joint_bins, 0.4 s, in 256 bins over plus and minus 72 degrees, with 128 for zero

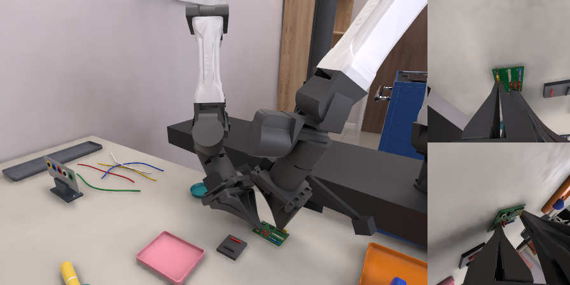R joints 43 32 129 -26 66 38, 306 62 14, 19 74 -64, -35 66 66, 0. L joints 36 13 133 20 70 -51, 286 103 23, -1 -41 -91, 100 -1 -1, 1. Camera 643 276 348, -66 -65 -37, -69 72 -2

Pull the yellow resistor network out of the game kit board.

128 128 128 128 128 128 0 128 125 125 132 128 128 0
